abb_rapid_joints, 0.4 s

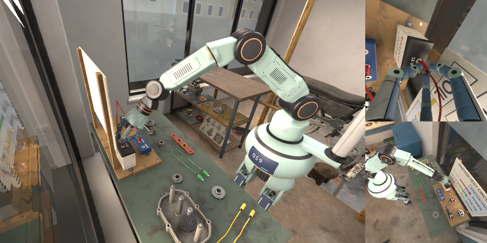R joints 30 47 77 38 21 -51, 668 -333 143, 59 -12 -80, 79 -14 60, 16, tips 0 -16 147, 14 8 147, -13 8 147. Torso joints 321. Base. Camera 818 234 613, -53 -65 -55, -81 58 9
MoveAbsJ [30.1,47.0,77.5,38.3,20.9,-51.5], vmax, fine, tool0;
g_MoveTo 15.8;
Set_thumb [0.0,-16.4,147.2];
Set_index [13.9,7.6,146.8];
Set_middle [-13.2,8.0,147.0];
Set_torso [320.6];
Set_base [0.0,0.0,0.0];

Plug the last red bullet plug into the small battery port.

MoveAbsJ [30.1,47.0,77.7,38.6,20.7,-51.8], vmax, fine, tool0;
g_MoveTo 6.9;
Set_thumb [0.0,-17.9,147.1];
Set_index [7.7,4.5,146.8];
Set_middle [-5.9,3.7,146.7];
